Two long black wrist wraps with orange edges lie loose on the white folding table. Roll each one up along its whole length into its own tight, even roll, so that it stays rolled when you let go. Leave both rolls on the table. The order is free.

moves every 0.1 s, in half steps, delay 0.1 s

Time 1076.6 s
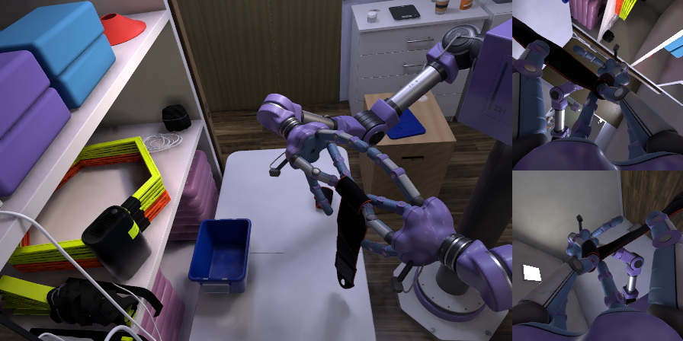C544 R529644392553522418580520557000t500490682i616500677m500510684r385500677 L540645375447523581416480450000t500511681i616500677m500491683r385500677

hold
hold
hold
hold
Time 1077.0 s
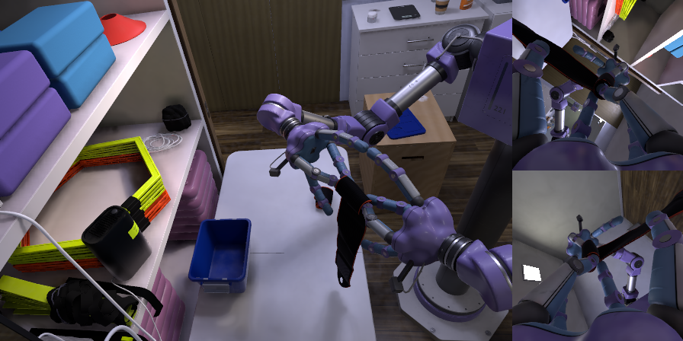C544 R529644392553522418580520557000t500490682i616500677m500510684r385500677 L540645375447523581416480450000t500511681i616500677m500491683r385500677

hold
hold
hold
hold
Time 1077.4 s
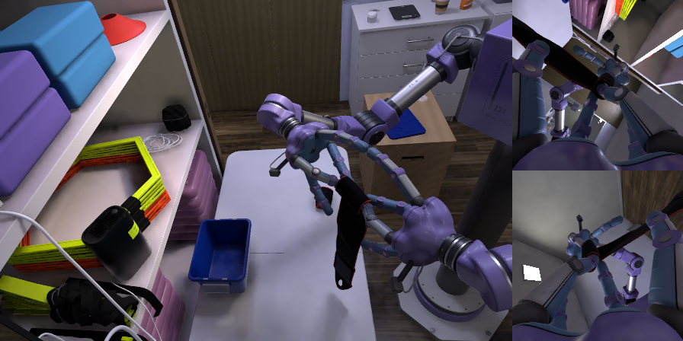C544 R529644392553522418580520557000t500490682i616500677m500510684r385500677 L540645375447523581416480450000t500511681i616500677m500491683r385500677

hold
hold
hold
hold
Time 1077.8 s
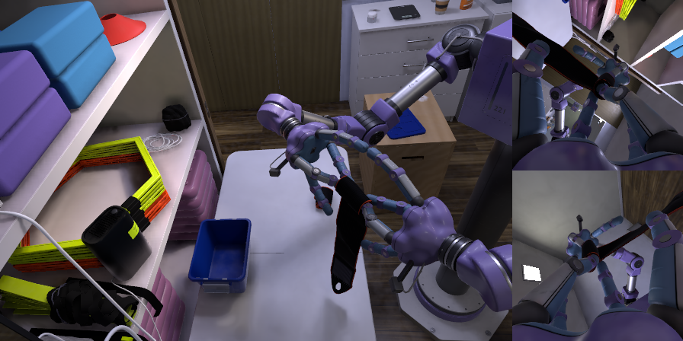C544 R529644392553522418580520557000t500490682i616500677m500510684r385500677 L540645375447523581416480450000t500511681i616500677m500491683r385500677

hold
hold
hold
hold
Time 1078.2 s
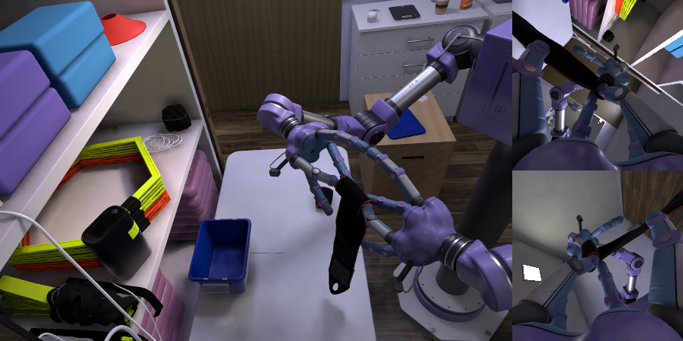C544 R529644392553522418580520557000t500490682i616500677m500510684r385500677 L540645375447523581416480450000t500511681i616500677m500491683r385500677

hold
hold
hold
hold
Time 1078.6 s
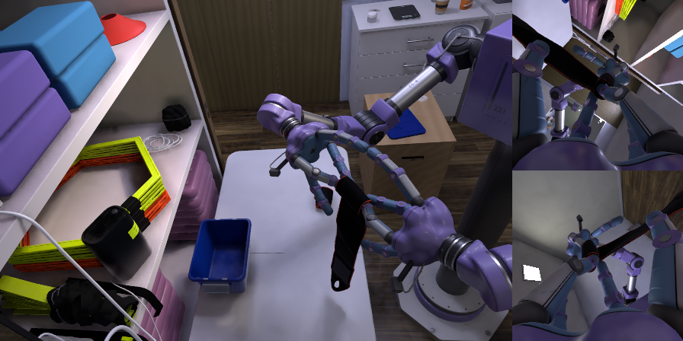C544 R529644392553522418580520557000t500490682i616500677m500510684r385500677 L540645375447523581416480450000t500511681i616500677m500491683r385500677

hold
hold
hold
hold
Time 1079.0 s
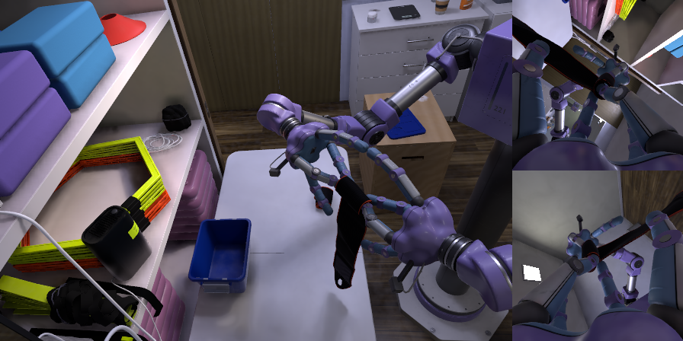C544 R529644392553522418580520557000t500490682i616500677m500510684r385500677 L540645375447523581416480450000t500511681i616500677m500491683r385500677

hold
hold
hold
hold
